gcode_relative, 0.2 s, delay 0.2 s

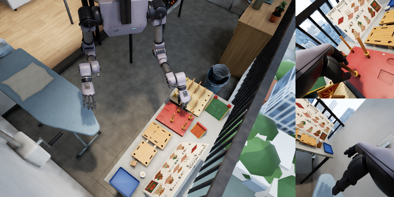R 418 -301 260, 39 -10 -91, 92 9 39, 96, tips 15 -12 123, 26 105 124, 5 106 125, -16 106 122, -40 102 103. L 501 322 124, 4 0 -100, -98 -17 -4, 22, tips 15 -28 124, 22 -66 126, 5 -66 126, -11 -40 66, -27 -38 60. Base. Camera 1116 -177 1381, -49 18 -85, 26 96 6

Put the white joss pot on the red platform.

T2 G91 G1 X-0.6 Y-0.6 Z33.3 A0.0 B0.0 C0.0 S22.5
